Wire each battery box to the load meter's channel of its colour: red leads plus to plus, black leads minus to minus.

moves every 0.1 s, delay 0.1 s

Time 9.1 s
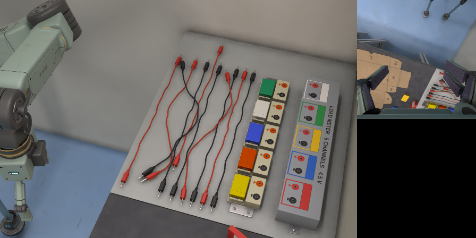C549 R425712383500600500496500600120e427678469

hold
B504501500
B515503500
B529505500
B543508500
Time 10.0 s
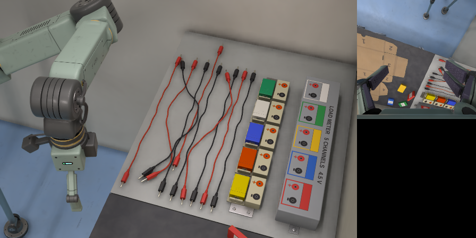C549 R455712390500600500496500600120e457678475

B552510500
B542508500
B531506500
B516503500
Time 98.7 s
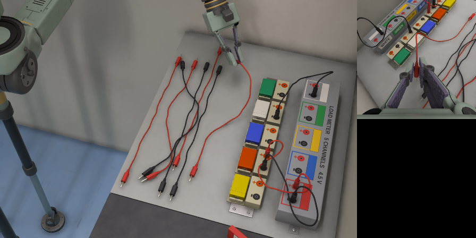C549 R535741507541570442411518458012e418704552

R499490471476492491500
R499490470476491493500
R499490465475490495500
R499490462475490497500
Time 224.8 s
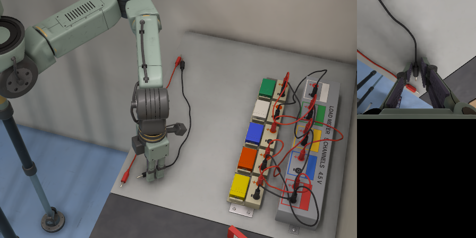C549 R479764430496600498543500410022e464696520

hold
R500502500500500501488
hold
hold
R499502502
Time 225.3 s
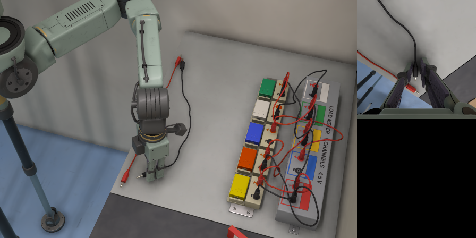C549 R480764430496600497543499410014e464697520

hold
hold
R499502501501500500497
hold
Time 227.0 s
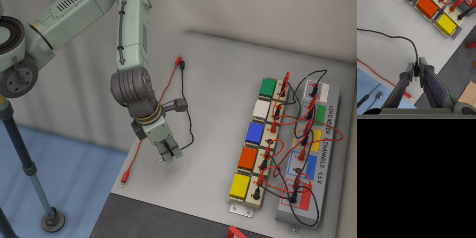C549 R496742431540592500534485407012e458679521

R555479502494506473500e489508516
R552483502494508474500e489514519
R549484501495510474500e490518519
R544489499498511475500e494521515
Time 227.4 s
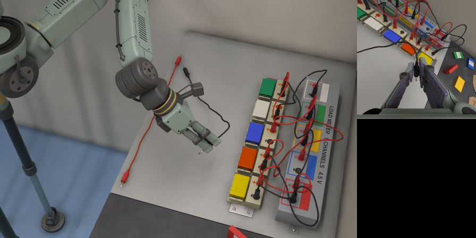C549 R519733432570570489516468407012e454684527

R540494496501512474500e498524511
R536502493505512475500
R532507490508511475500
R530511488509509475500
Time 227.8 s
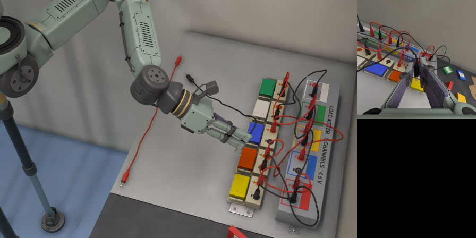C549 R536731430588542477489472405012e455694529

R529514489511507475500
R530515491511506477500
R532515492510505479500
R533514495506502487500
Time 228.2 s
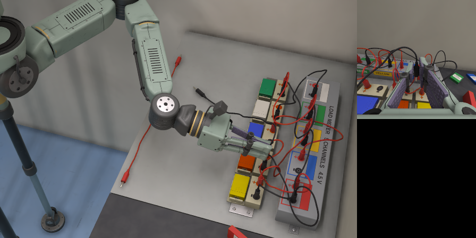C549 R549736426595514472473494404012e461708525

R534512496503501495500
R532509498
R527507500
R519508500
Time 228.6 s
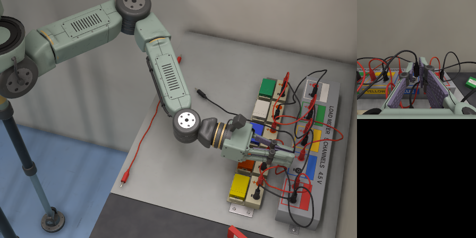C549 R563740425596507471471500404012e465712520

R512508500
R505505499
R501502499
hold
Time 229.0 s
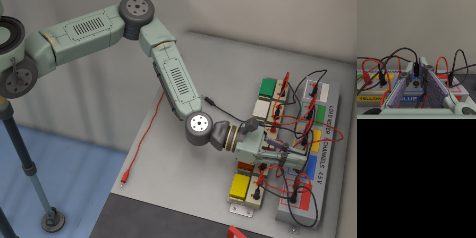C549 R567742424595507471471500404012e466714519

hold
R500503501
R500505502
R500507502
R500506500
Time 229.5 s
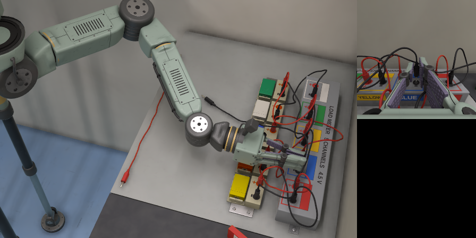C549 R567743425595507471471500404012e466715519

R500505500
R500506500
hold
hold
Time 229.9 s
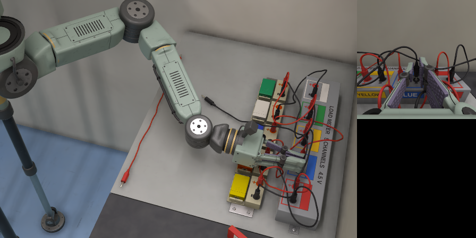C549 R567745425595507471471500404012e466717519

hold
R500508500500500500494
R500513500500500500494
R500515500500500501494
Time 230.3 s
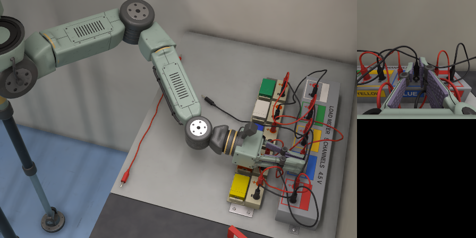C549 R567747425596506471471500404012e466719518

R500516500
R501520500
R501523500
R501521500
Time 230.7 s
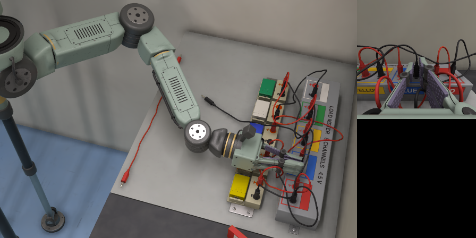C549 R567748425596504471471500404012e465722518

hold
R501521500
hold
R501520500
R501513500
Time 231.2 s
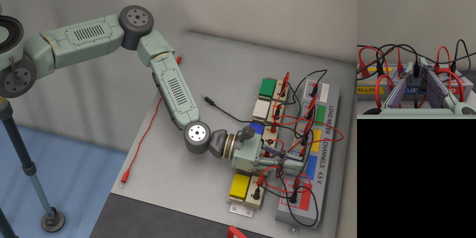C549 R567749425596503471471500404012e465723518

R501505500e503485499
R501501500
R501498500
hold
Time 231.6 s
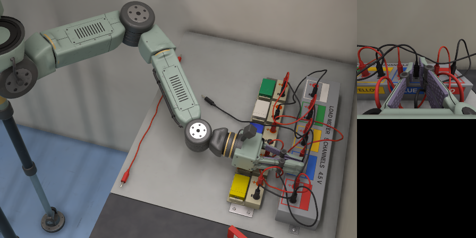C549 R567748425595507471471499404012e466719518

hold
R501498500501499500510
hold
hold
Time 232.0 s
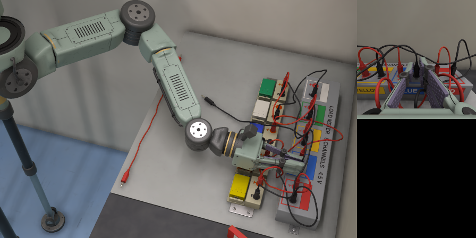C549 R567748425596508472472500404019e466718518

hold
R498501500
R492499502
R485497505499501499500
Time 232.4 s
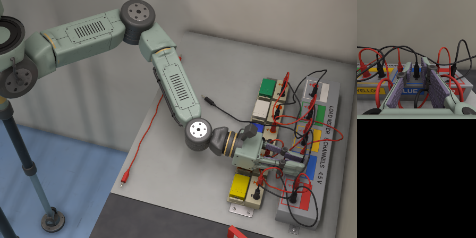C549 R566748425596508472472500404022e466717519

R480490507497502497500
R478482507494503494500
R480472504488506489500
R482467503483510486500
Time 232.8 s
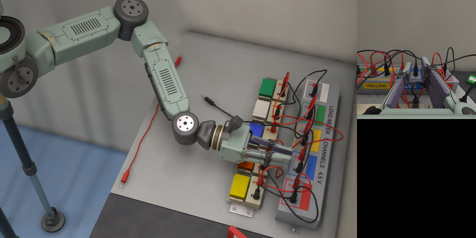C549 R557740428594496467467494406022e459722526

R478470508482516489500
R472476515485521494500e454531530
R473486519493523502500
R477496520500524509500
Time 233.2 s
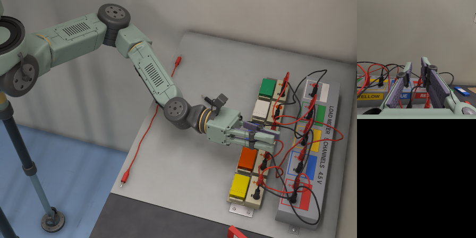C549 R547730433582481446443479421022e442733538

R482501518506523514500
R486504518509522517500
R488503518511520518500
R489503519512519518500
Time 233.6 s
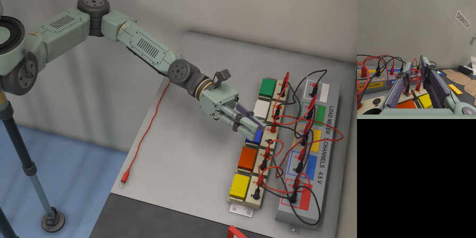C549 R540731440563505422426472439022e431731544

R490502520514518519500
R491503520514517519500
R491503520515515518500
R492504522516514518500
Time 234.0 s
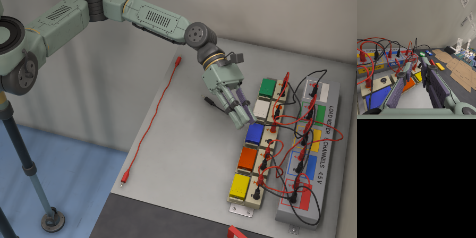C549 R536732449537535414422462451022e434717546

R492505525517513519500
R492507526518512519500
R491509529521511518500
R491511530522509516500
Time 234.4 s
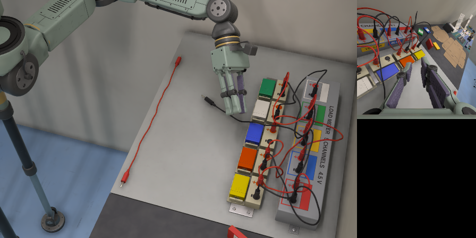C549 R532735461509563423425453453022e442700541

R491513532524506513500
R490516534527505511500
R490518532527503507500
R490520531529501504500
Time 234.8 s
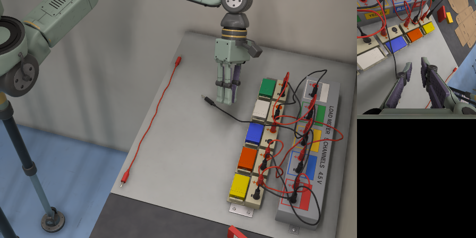C549 R527741474492586450429460443022e447686534

R489521529529500501500e500474490
R489520525528501498500e499486495
R489520522528501496500e499496499
R490518518525501495500e499500501
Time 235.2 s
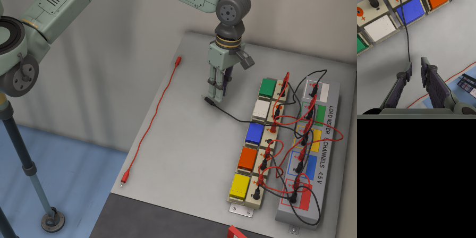C549 R522750485493599489428487432022e446679532

R492514513516501496500e498501502
R494510509507501498500
R497505505
hold
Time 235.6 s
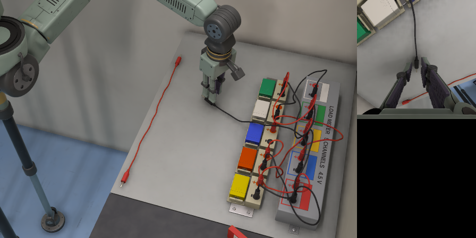C549 R519754490497600504427500432022e445680533

hold
R500511499
R500521499
R500522499
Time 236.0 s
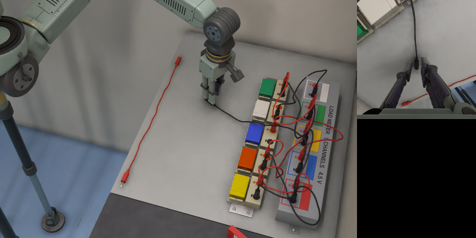C549 R519758489496600504427500432022e446682534

R500516499
R500512500
R500508500
R500505500
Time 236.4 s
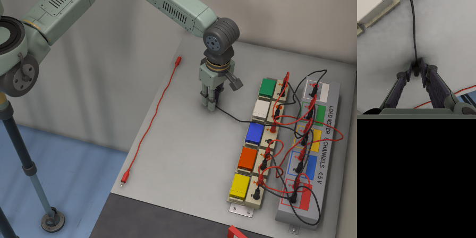C549 R519764489496600504427500432022e447684534

hold
hold
R500502500500500500488
hold
hold
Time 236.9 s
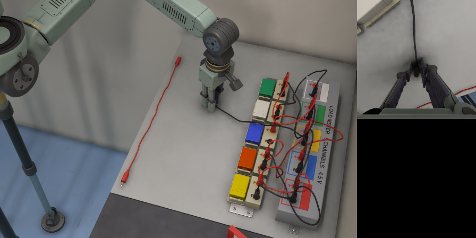C549 R519764489496600503427500432019e446685534

R501502500
hold
hold
R501502501501499500497
hold
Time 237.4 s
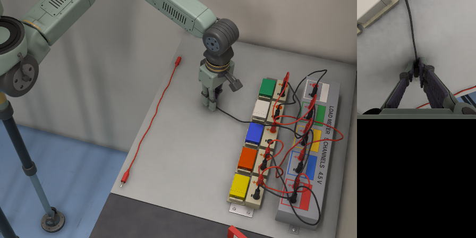C549 R519764489496600503427500432012e447685534

hold
hold
hold
R502494499498500501500
R503486498494499504500
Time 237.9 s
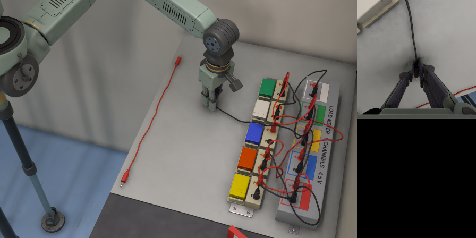C549 R520763489495600503427498432012e447685534

R504478497486498508500
R504475498480498511500
R505475498476498513500
R505475497475498513500
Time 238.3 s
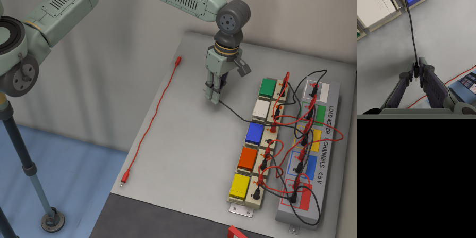C549 R521753488482595476431470434012e448690534

R505474496475496511500
R505474494475494510500
R506476492475492508500
R507479490475490506500
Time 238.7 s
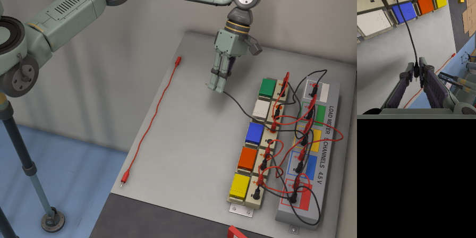C549 R524742486473577442442439446012e451699534

R507484489476486505500
R507487488478483504500
R507490488480481502500
R506493487482479500500
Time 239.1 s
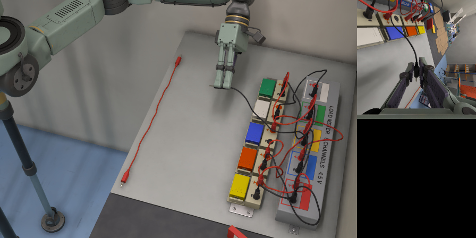C549 R527736481487553416457421457012e445710539

R506496487483478499500
R506497486484477499500
R506498485485477498500
R506499484487476497500e461527513
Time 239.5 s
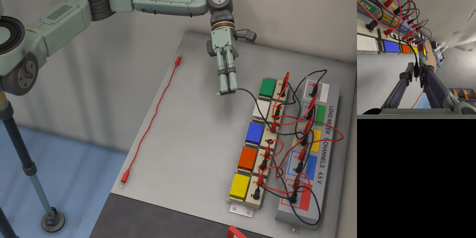C549 R530735475517532407469412464012e430723546

R506501483489475495500e462525510
R507503482491475492500e464525507
R509504480495476489500e474520503
R511506479500477486500e483508503
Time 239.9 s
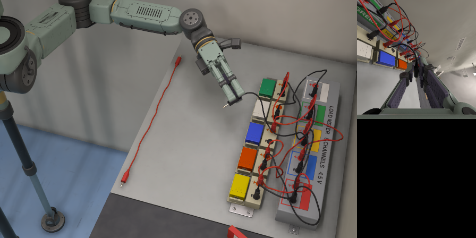C549 R533736467551517416472411465012e417732549

R511506480506480483500e493493504
R511507484511483482500e504475505
R510507486516486482500
R509508488519488483500
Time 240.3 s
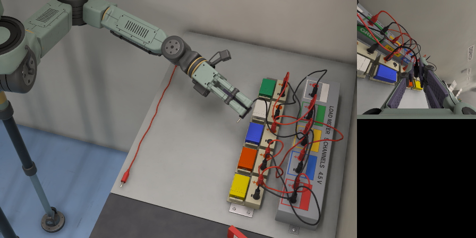C549 R538739460574511434462425445012e418723551

R507508490520490484500
R507507493520490485500
R508506495522490486500
R508505495523490487500
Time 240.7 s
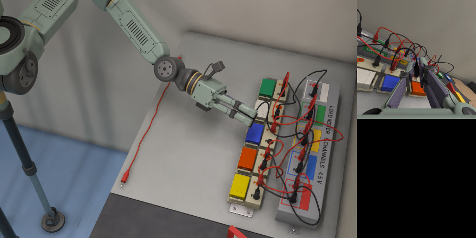C549 R541742457585511449459455421012e432694545

R507505495522489487500e533467473
R507505495522489488500e528487478
R509506495520490490500e524503484
R512507494517491492500e523510486
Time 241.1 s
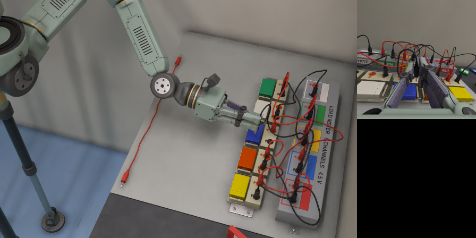C549 R545744455594509466467490406012e445686536

R517507493510494495500e521510487
R519507493e517510489
R517507495e513509491
R511507496
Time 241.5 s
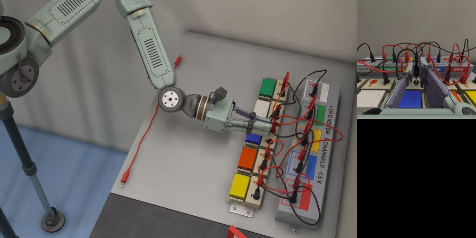C549 R552747452596508472472500404012e452691531

R505505498
hold
R500500500
hold
hold
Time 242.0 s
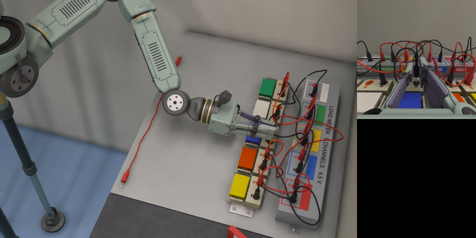C549 R553748452596508472472500404012e453692531

hold
R500502500
R501505500
R501507500
R500506501
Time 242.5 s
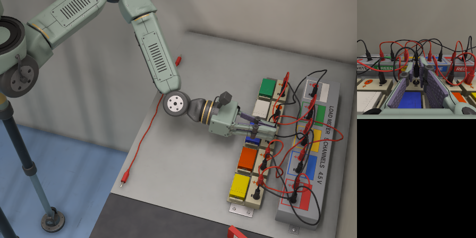C549 R554750451596508472472500404012e454693531

R500506501
R500506501
hold
R500502500
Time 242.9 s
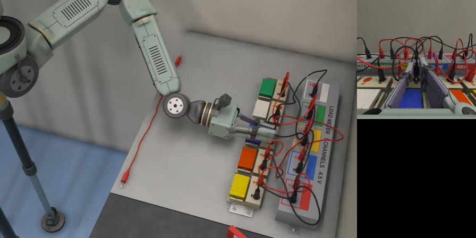C549 R553751452596507472472500404012e454695531

hold
hold
R500508500500500501494
R500513500500500501494
R501515500501500500494
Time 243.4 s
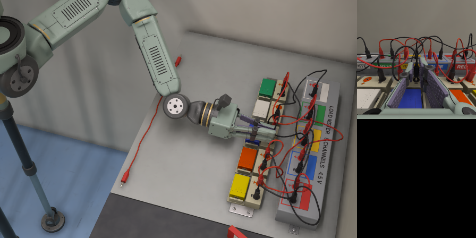C549 R553752452596507472472500404012e454697531

R501517500
R501522500
R501525500
R502521500
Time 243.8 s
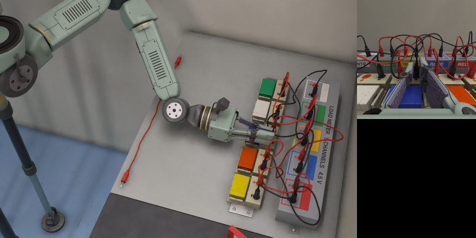C549 R553755452596504472472500404012e455701531

hold
hold
hold
R501512500
R501505500
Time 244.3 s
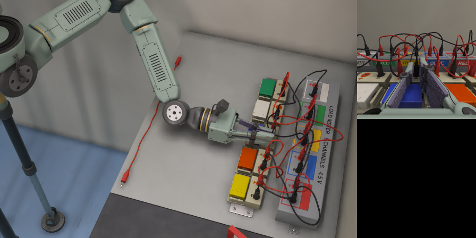C549 R553755452596503472472500404012e455702531

R501501500
R501498500
hold
R501498500
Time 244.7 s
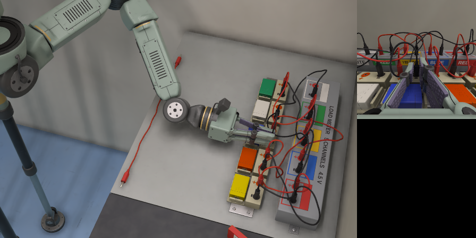C549 R553755452596507471471500404012e454699531

hold
R501498500500500500500
hold
R501498500500500500510
hold
